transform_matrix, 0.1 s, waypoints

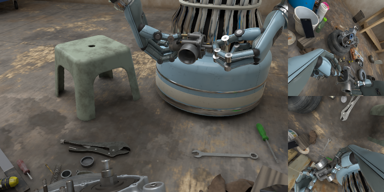R 405 -84 359, -13 99 1, -18 -2 -98, 28, tips 16 71 126, 25 116 127, 6 114 127, -11 107 122, -28 110 106. L 427 28 363, -16 -98 -11, -76 5 65, 0, tips 17 -77 125, 25 -89 127, 7 -91 127, -10 -65 58, -22 -62 51. Camera 1048 31 581, -82 -26 -52, -30 95 0
right matrix: 0.976 -0.177 -0.126 0.405 0.125 -0.016 0.992 -0.084 -0.178 -0.984 0.006 0.359; gripper: 0.028; thumb: 0.016 0.071 0.126; index: 0.025 0.116 0.127; middle: 0.006 0.114 0.127; ring: -0.011 0.107 0.122; little: -0.028 0.110 0.106
left matrix: 0.636 -0.755 -0.160 0.427 -0.190 0.048 -0.981 0.028 0.748 0.654 -0.114 0.363; gripper: 0.000; thumb: 0.017 -0.077 0.125; index: 0.025 -0.089 0.127; middle: 0.007 -0.091 0.127; ring: -0.010 -0.065 0.058; little: -0.022 -0.062 0.051

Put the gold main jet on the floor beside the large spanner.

right matrix: 0.977 -0.176 -0.123 0.405 0.124 -0.005 0.992 -0.083 -0.175 -0.984 0.017 0.360; gripper: 0.012; thumb: 0.016 0.084 0.123; index: 0.024 0.098 0.123; middle: 0.007 0.103 0.123; ring: -0.011 0.108 0.122
left matrix: 0.798 -0.578 -0.173 0.426 -0.209 0.005 -0.978 0.028 0.566 0.816 -0.117 0.362; thumb: 0.017 -0.078 0.125; index: 0.024 -0.089 0.127; middle: 0.007 -0.090 0.126; little: -0.021 -0.061 0.052
